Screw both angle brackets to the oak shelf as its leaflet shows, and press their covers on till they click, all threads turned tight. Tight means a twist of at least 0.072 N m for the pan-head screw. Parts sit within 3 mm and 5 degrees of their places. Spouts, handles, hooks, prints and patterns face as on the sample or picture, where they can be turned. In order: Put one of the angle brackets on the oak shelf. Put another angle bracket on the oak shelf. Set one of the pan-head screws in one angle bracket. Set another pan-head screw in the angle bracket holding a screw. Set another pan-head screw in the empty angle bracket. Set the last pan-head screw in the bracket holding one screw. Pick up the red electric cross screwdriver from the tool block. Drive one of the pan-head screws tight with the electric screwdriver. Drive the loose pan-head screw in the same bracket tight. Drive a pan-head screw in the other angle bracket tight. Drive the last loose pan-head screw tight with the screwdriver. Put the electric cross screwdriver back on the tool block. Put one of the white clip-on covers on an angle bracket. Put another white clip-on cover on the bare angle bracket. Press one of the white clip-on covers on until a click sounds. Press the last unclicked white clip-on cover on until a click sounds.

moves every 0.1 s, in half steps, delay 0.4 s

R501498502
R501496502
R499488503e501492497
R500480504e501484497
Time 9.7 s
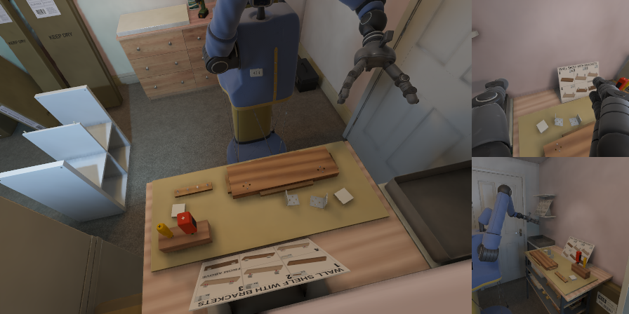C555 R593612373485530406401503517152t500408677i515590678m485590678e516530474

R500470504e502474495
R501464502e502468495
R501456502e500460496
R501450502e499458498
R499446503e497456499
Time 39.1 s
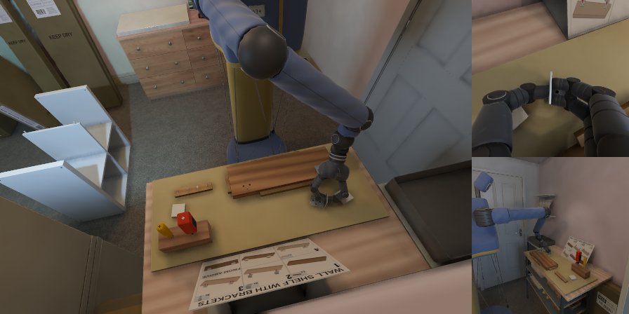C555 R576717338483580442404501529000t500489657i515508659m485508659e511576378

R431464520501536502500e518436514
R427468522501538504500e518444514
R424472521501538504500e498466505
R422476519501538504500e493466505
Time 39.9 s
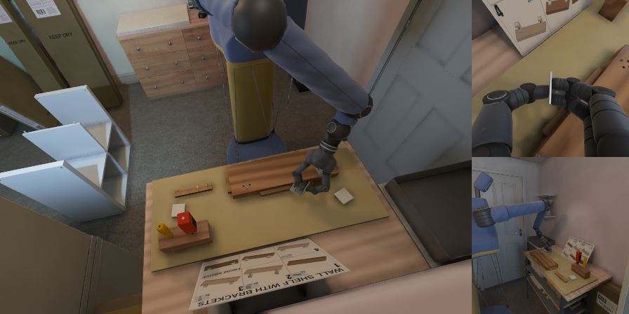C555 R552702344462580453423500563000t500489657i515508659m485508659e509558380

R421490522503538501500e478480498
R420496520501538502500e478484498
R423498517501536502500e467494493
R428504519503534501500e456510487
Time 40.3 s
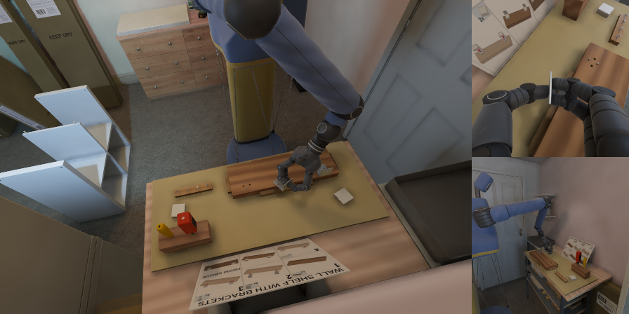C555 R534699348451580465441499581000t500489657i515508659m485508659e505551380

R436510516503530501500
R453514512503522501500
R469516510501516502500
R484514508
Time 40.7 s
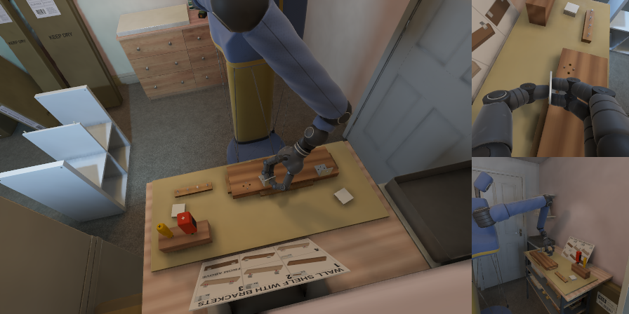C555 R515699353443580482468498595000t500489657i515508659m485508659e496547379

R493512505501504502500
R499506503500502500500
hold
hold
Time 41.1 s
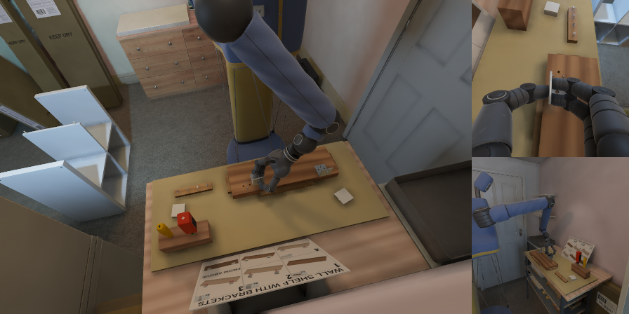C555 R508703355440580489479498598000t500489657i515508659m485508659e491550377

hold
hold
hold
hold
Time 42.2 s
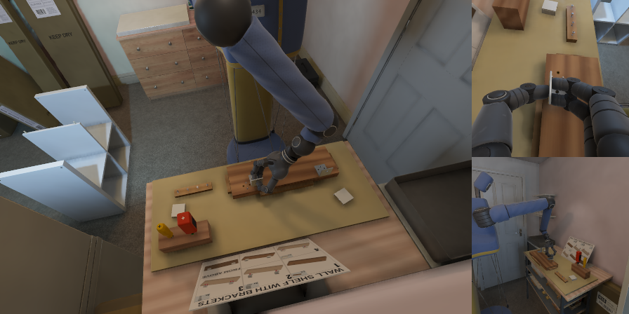C555 R506704354440580490480498598000t500489657i515508659m485508659e489552376

R477504492
R484506493
R490508497
R498510501
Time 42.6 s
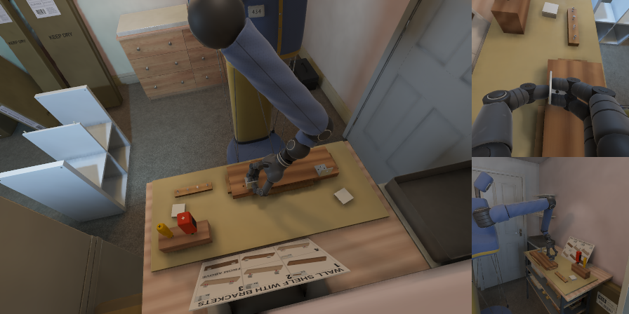C555 R500705351440579490481498598000t500489657i515508659m485508659e485552376

R501512502
R503510503
R501508504e504508499
R501506504e508510499
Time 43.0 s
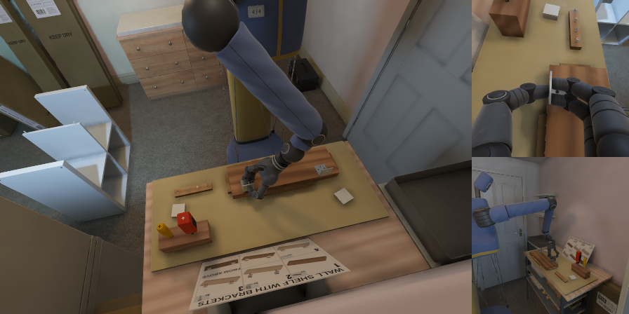C555 R497707350440579490481498598000t500489657i515508659m485508659e483554375

hold
hold
R501500502t500511493i500490494m500490494
Rt500504498i500496498m500496498
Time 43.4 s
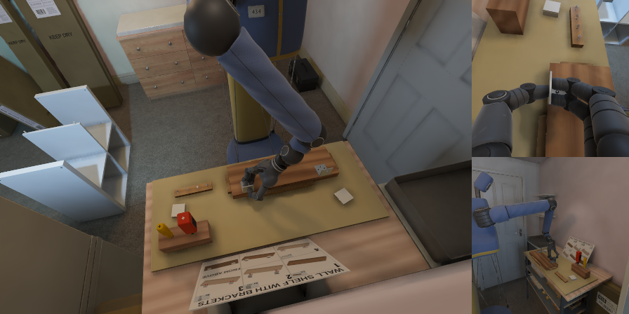C555 R497710350440579490481498598000t500489657i515508659m485508659e485555375

Rt500499500i500501500m500501500
Rt500498500i500502500m500502500
Rt500497500i500503500m500503500
Rt500496500i500504500m500504500
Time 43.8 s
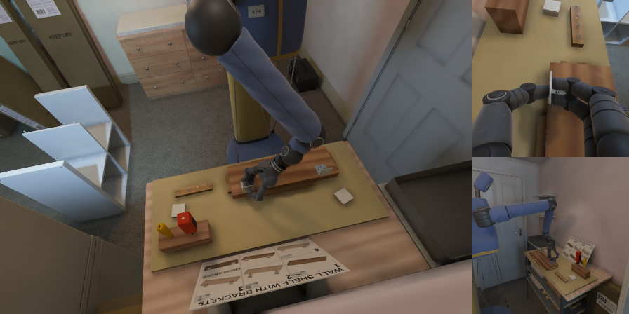C555 R497710350440579490481498598000t500489657i515508659m485508659e484555375

Rt500489502i500511500m500511500
R501496504t500493500i500509500m500509500
Rt500496500
Rt500499500
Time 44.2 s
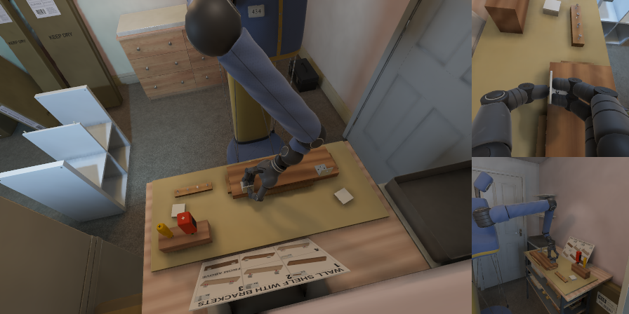C555 R497711350440579490481498598004t500485657i515512660m485512660e485556375

hold
hold
hold
R501490502
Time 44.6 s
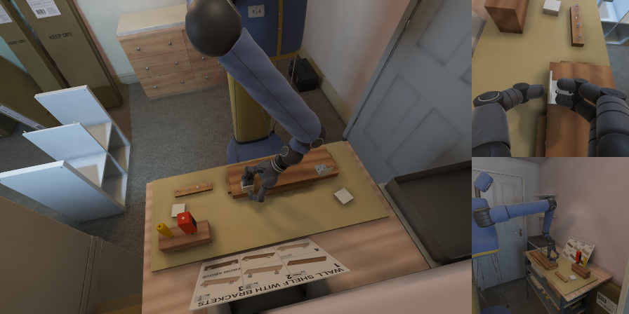C555 R497711350440579490481498598020t500478658i515520660m485520660e485556375

R501480502
R501466502
R500456504t500501500
R491450505503494497500t500503499i500499500m500499500
R481452505509488496500t500502500i500498500m500498500
R466462507515482494500t500503499e449458507
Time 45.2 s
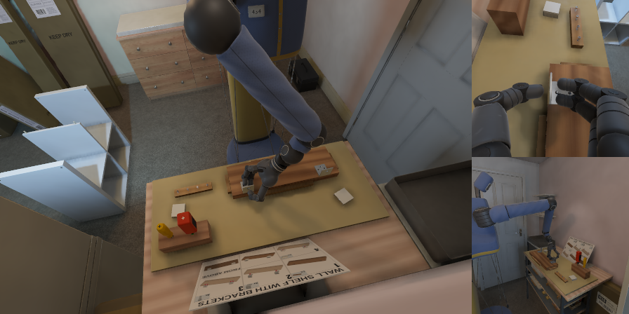C555 R497707350440579490481498598020t500478659i515520660m485521660e484553375

R456474508519478493500t500505498i500496499m500496499
R450482509521474492500t500499500i500501500m500501500
R446490510521470492500t500498501i500500501m500500501e406492502
R446494510520468490500i500501501m500501501e389506502
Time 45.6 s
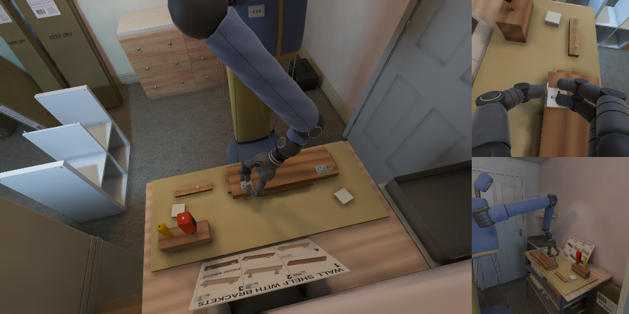C555 R493698351443582490473493596017t500480658i515519660m485519660e476544377

R444496511520470490500t500499501e386508505
R447498512518470491500e394512509
R447498512518468491500e387522512
R447500512518468491500e377532515
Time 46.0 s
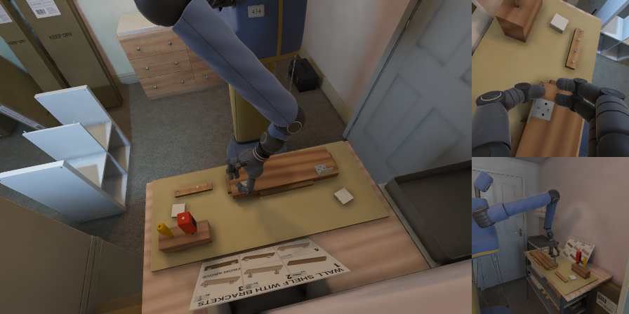C555 R482696352450586491453482586016t500480658i515519660m485519660e456540378

R446500510516468492500e379532521
R446504510515468490500e390524527
R446504510515468490500e390528532
R446502510513468491500e385538536
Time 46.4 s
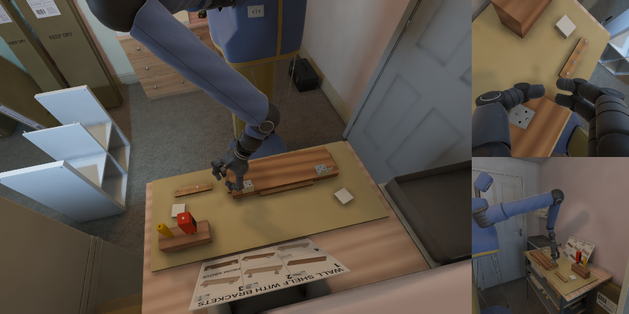C555 R470697354458590493433475570017t500479659i515519660m485519660e432542381

R446504510513466491500e385548540
R446508510513466491500e389548545
R446508510511466489500e401536549
R448506509511466489500e402536553
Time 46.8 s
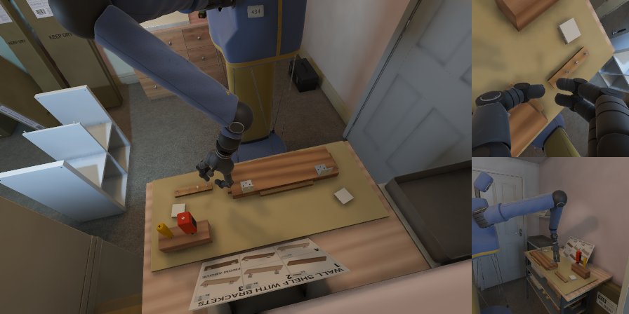C555 R459698356466594494417473549017t500479659i515519660m485519660e409548387

R448506509509466490500e402544557
R445510508509466490500e409540559
R447512508509466490500e419542557
R447510508508464488500e418546564
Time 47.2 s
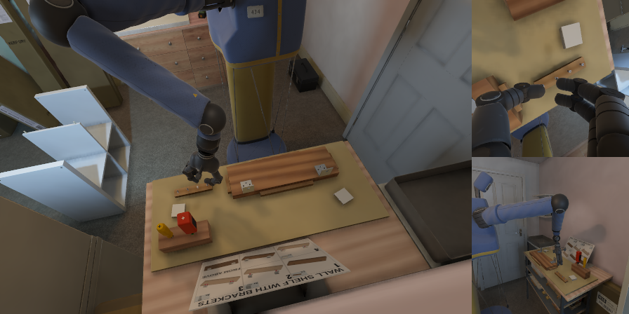C555 R447700358475597495406477524017t500479659i515519660m485519660e387556397

R448512509506464489500e426544563
R448514509506464489500e432544563
R451514506505466490500e439544560
R450518504505466490500e442538561
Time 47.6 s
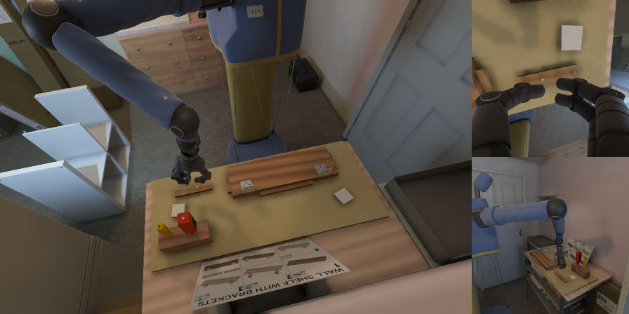C555 R436703359484599497401484498017t500479659i515519660m485519660e369564410

R452520503504466488500e453536555
R458520503503468490500e460538547
R464520501501472491500
R476522499502480493500
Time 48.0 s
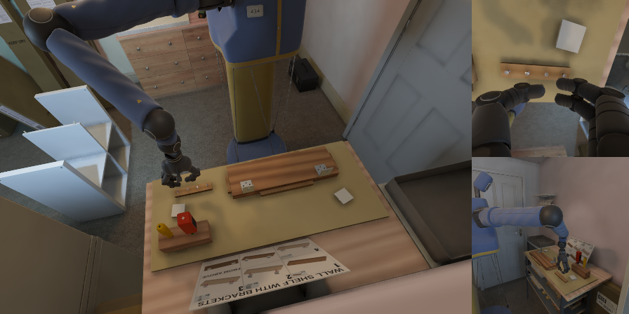C555 R424707360492600498404492472017t500479659i515519660m485519660e356572422

R488522496500488496500
R499518496499494498500
R502512499
R502504499
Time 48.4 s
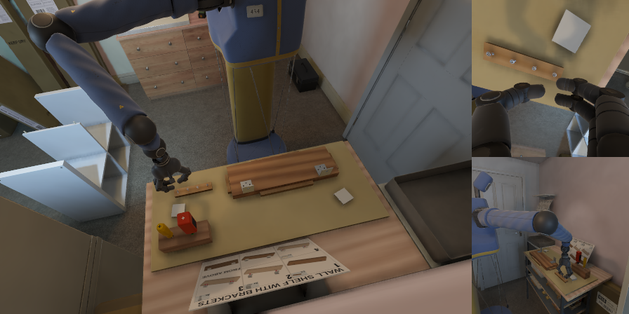C555 R417712360499600499411498455017t500479659i515519660m485519660e351577429

R503500501500500500500
R503498501
hold
hold
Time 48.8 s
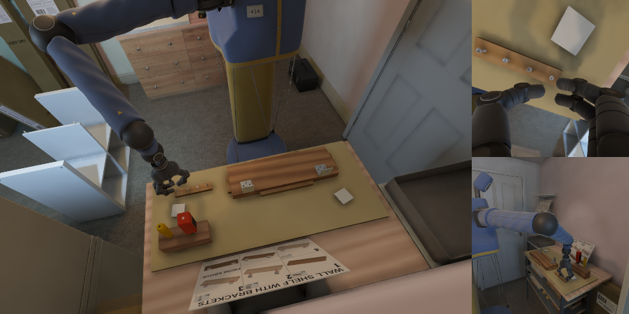C555 R416716359500600500413500451017t500479659i515519660m485519660e350579429

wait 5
R501498502
R502500499
R503504497
R503506497
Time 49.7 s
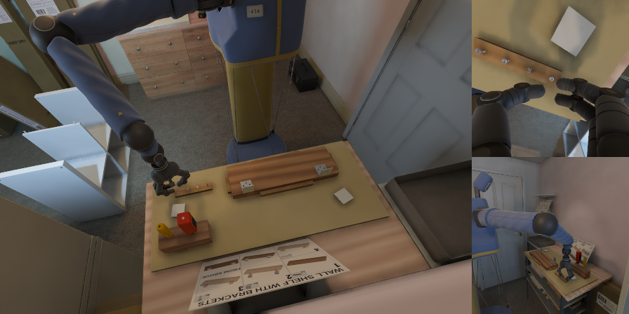C555 R416716359500600500413500451017t500479659i515519660m485519660e351579429

R503508497498502501500
R502510499
R503512501
R503512501
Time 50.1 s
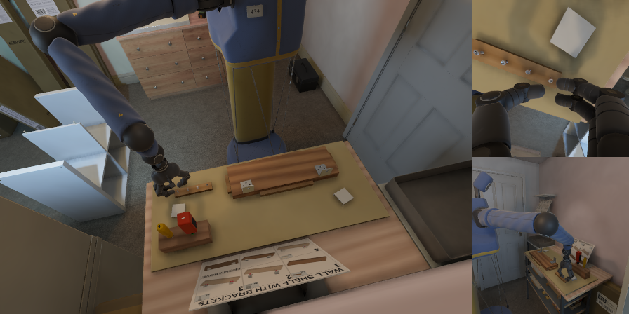C555 R416717358500600500413500451017t500479659i515519660m485519660e351579428

R502512499
R501510502
R501506504
R501502504
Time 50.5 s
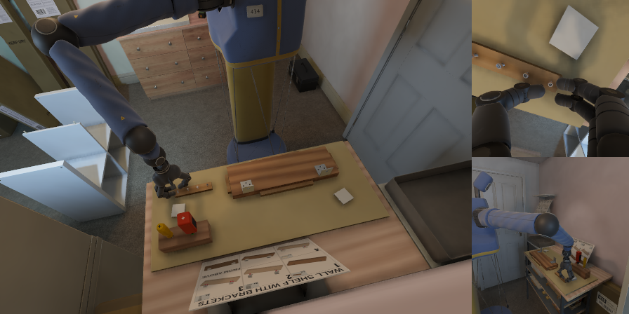C555 R417721357500600499412499452017t500479659i515519660m485519660e352580427

Rt500504500i500496500m500496500
Rt500505500i500495500m500495500
hold
Rt500503500i500495500m500495500
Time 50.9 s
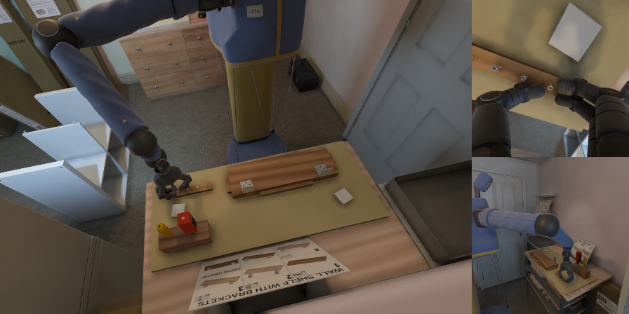C555 R417722357500600499412499452017t500480658i515519660m485519660e353581426

Rt500503501i500496501m500496501
Ri500496501m500496501
Rt500503500i500495500m500495500
Rt500499500i500500499m500495500
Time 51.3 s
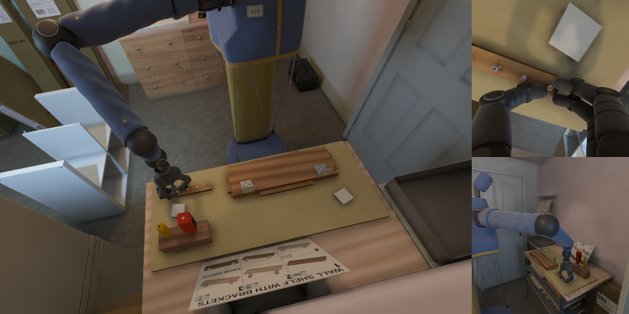C555 R417722357500600499412499452007t500484658i515514660m485514660e353581426

Rt500500499i500499499m500501500
hold
Rt500501500i500498500m500503501
hold
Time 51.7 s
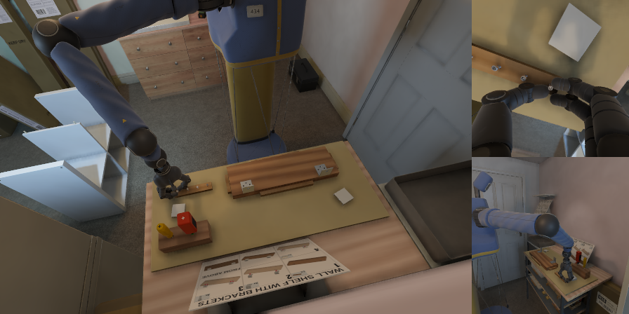C555 R417722357500600499412499452001t500486658i515510660m485509660e353581426

hold
R501492504
R501484504
R510468505m500499500
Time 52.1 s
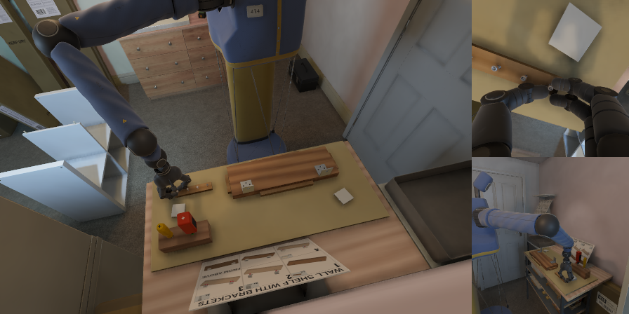C555 R417722357500600499412499452001t500486658i515511660m485509659e353581426

R523454508500502500500
R547446510500504500500
R568446515500506500500e517480478
R589454519500508500500e531478462
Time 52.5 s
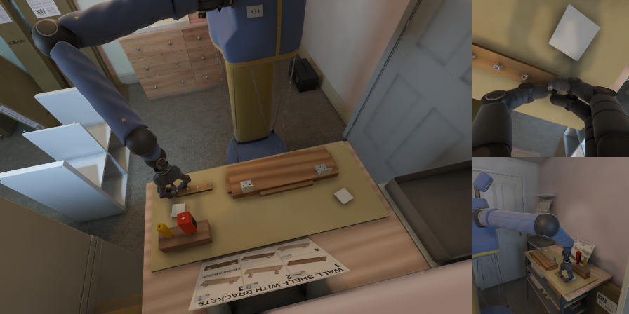C555 R417720357500600499412499452002t500486658i515511660m485510660e352580427

R600462521503510501500
R607470521502510499500
R607478523502510499500
R607480523500508500500e559492441
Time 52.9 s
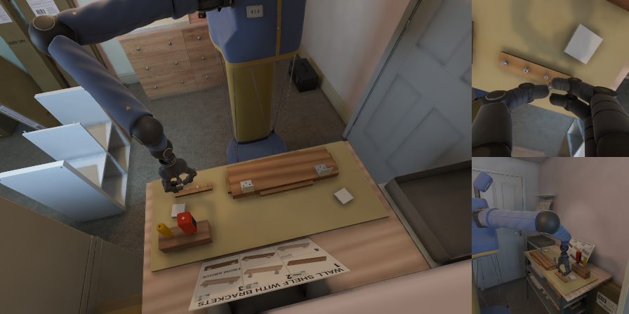C555 R430710360500600498410499456001t500486658i515511660m485509660e355576423

R609484522500508500500e562492439
R611486521502510499500e565496441
R611490521502510499500e569502441
R610496518500510500500e575500439
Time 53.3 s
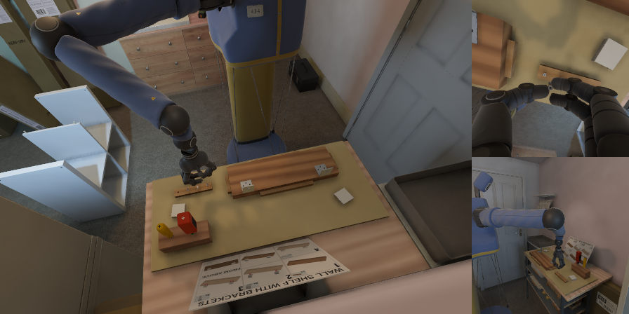C555 R450705363500600499408500462001t500486658i515510660m485509660e363575415

R605500515500510500500e576502443
R597506512501508497500e577508451
R585516510502506499500
R565514501499506498500
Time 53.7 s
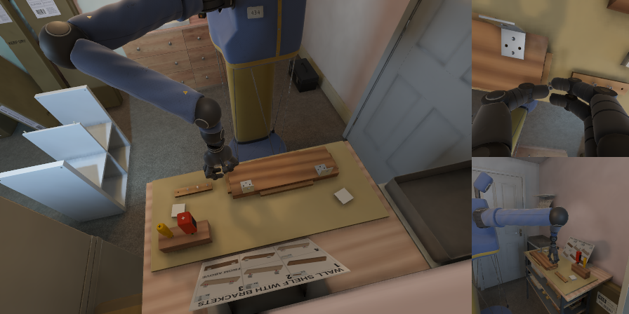C555 R473703367500600499405499468001t500486658i515510660m485509660e378573401

R545514495
R525518497
R510514498
R504506499500500500500
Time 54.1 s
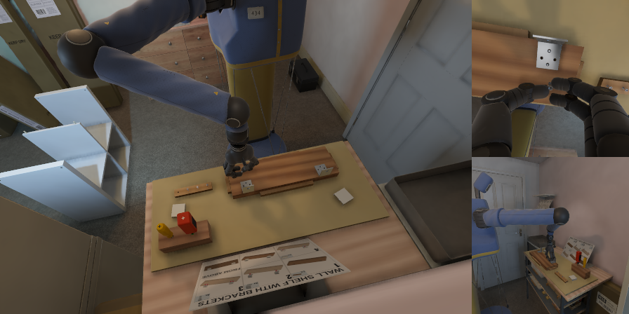C555 R494706369500600500403500474001t500486658i515510660m485509660e398575388

hold
R503498501
hold
hold
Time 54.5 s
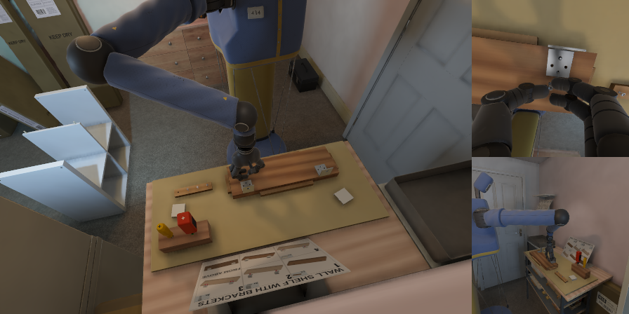C555 R497710368500600500403500475001t500486658i515510660m485509660e401577386

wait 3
R502498499
R502498495
R503500490
R505500485
R506502483
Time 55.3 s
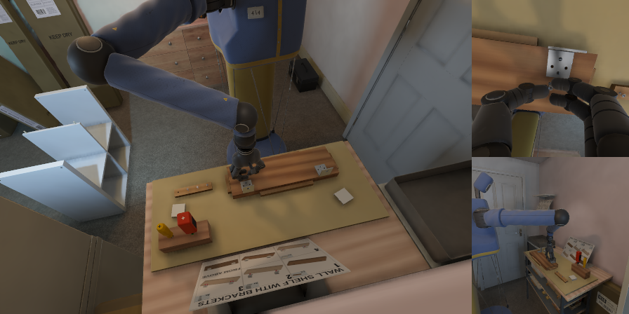C555 R497710367500600500403500475001t500486658i515510660m485509660e402577386

R505502481
R505502481
R504500483
R503502490
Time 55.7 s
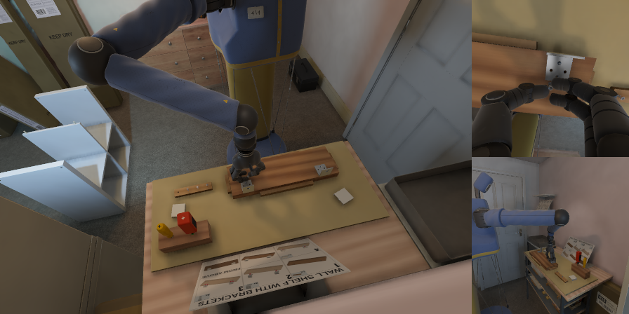C555 R497710365500600500403500475001t500486658i515510660m485509660e402577385

R502504495
R503504501
R501504504
R501502504
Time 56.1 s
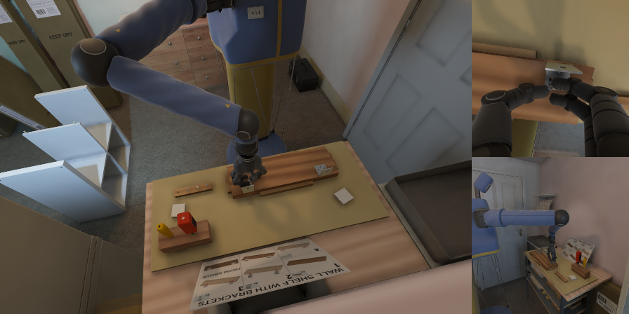C555 R498711361500600500403500474001t500486658i515510660m485509660e404578385

R501502504
R501502504
hold
R503500501
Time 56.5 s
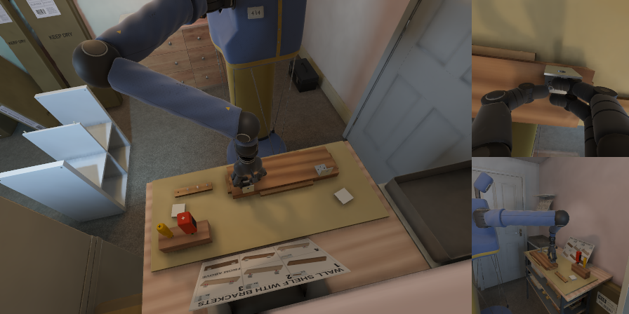C555 R498713360500600500403500475001t500486658i515510660m485509660e404579384

hold
hold
hold
R501500502
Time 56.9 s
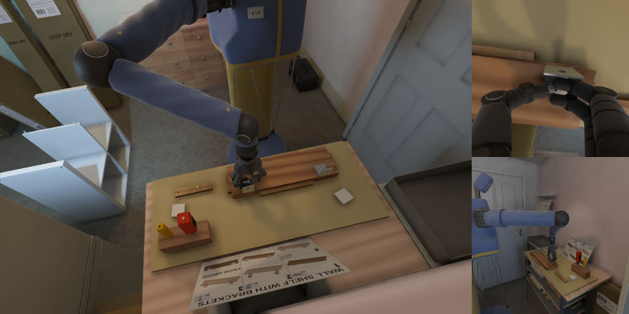C555 R498714360500600500403500475001t500486658i515510660m485509660e405580384

R501502502
hold
R501498504
hold
hold
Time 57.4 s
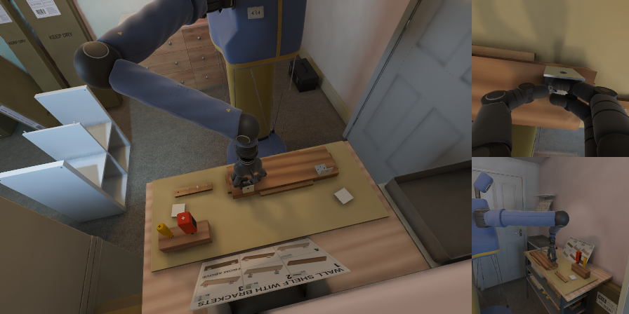C555 R498714360500600500403500475001t500486658i515510660m485509660e405580384

R501498502
R501500502
R503502501
R503502503
Ri500499500
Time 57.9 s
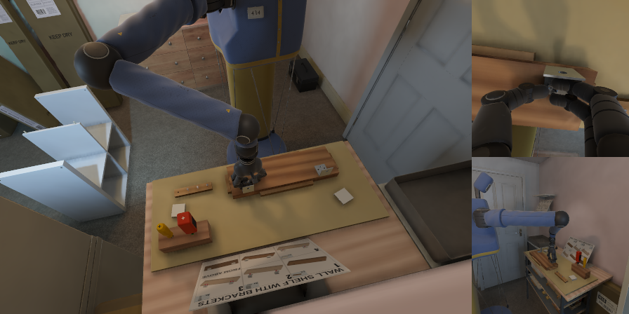C555 R498714360500600500403500475001t500486658i515510660m485509660e405580384

Rt500499500i500501500m500501500
Rt500497500i500503500m500503500
Rt500496500i500504500m500504500
Rt500495500i500505501m500505501
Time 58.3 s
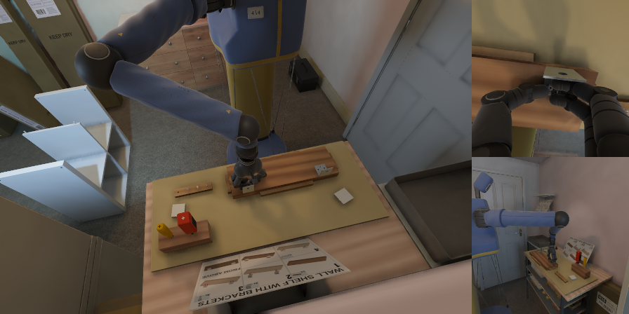C555 R498715360500600500403500475001t500486658i515510660m485509660e405580384

Rt500497500i500507501m500508501
Ri500507501m500508501
Ri500506501m500507501
Ri500505501m500505501
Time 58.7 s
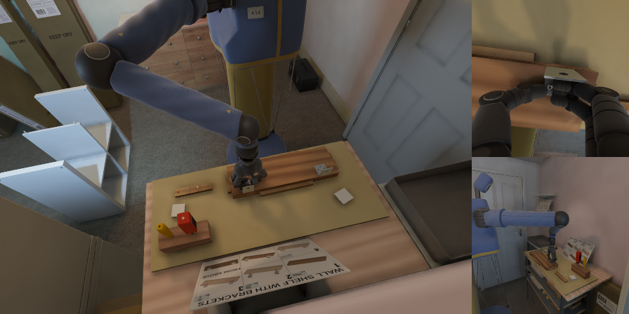C555 R498715360500600500403500475007t500482658i515513659m485512659e405580384

Rm500504501
hold
Ri500502501m500502501
Ri500501501
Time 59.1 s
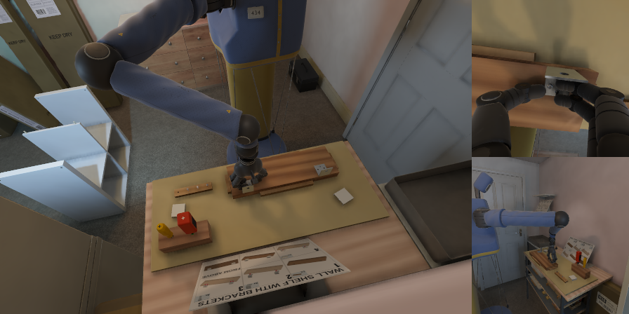C555 R498715360500600500403500474016t500481658i515519660m485519660e405580384

Ri500500501m500501501
R499498503m500500501
R498494507
R494488511t500499500i500501501m500501501
R479478517500498500500m500500501
R457470523500496500500i500499500m500499500
R432468524500494500500e433482539
R414472522500490500500e420478548
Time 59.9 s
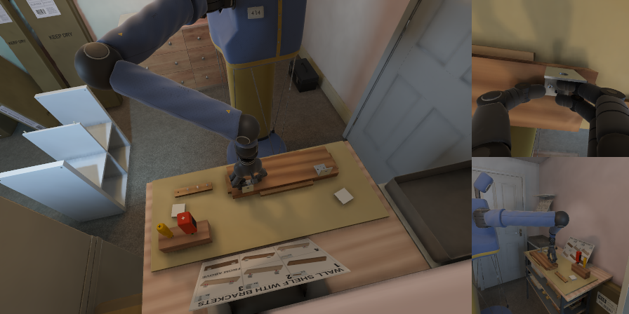C555 R498715361500600500403500474016t500481658i515519660m485520660e404580385

R401478517500488500500
R398482509500488500500
R395492506501490502500
R394492502501490502500
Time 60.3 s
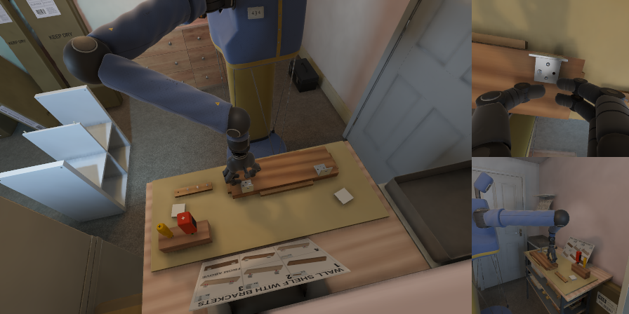C555 R489710364500600499404500472017t500480658i515519661m485519661e395577389

R393498501501488502500e422502569
R394502498500488500500e432502567
R397506495500490500500
R401512493501490502500
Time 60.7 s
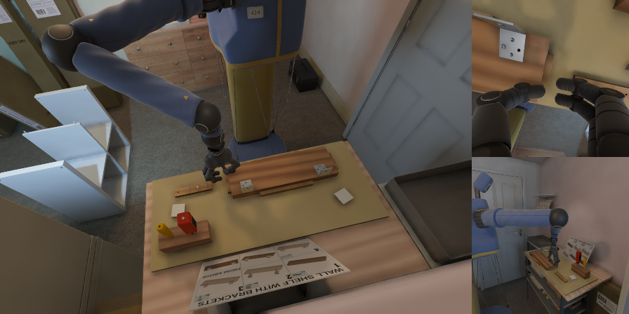C555 R465707366500600499407500463017t500480658i515519660m485519661e372575406

R411518491499490503500
R425522490498492501500
R449526490500494500500
R469526491501496502500e497508503
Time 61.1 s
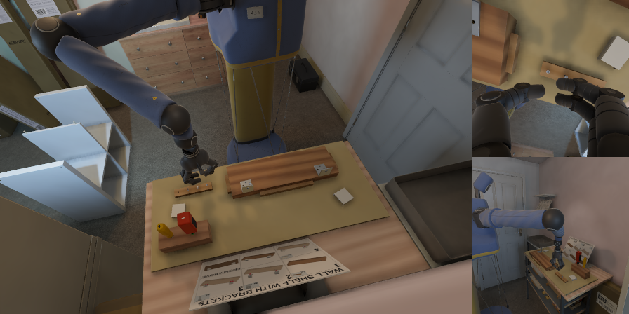C555 R442708365501600500410501456017t500480658i515519660m485519661e358577420

R488520492e502500495
R500512494
R504506499498500501500
hold
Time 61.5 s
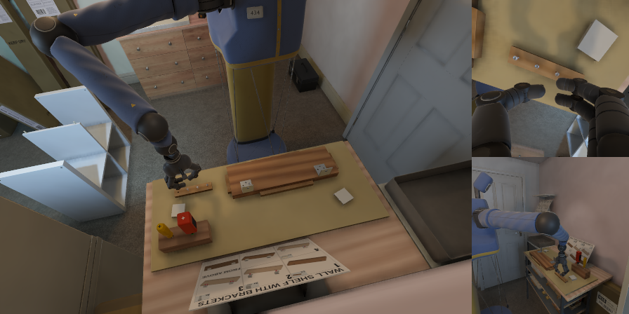C555 R428714363501600500413501451017t500480658i515519660m485519661e354579425

hold
hold
hold
hold
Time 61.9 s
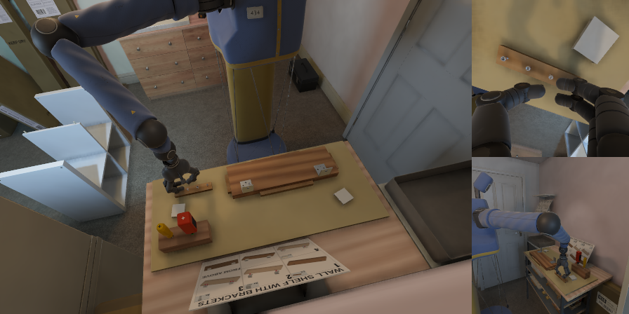C555 R427717361500600500413500450017t500480658i515519660m485519661e354579424

R505496502
hold
hold
hold
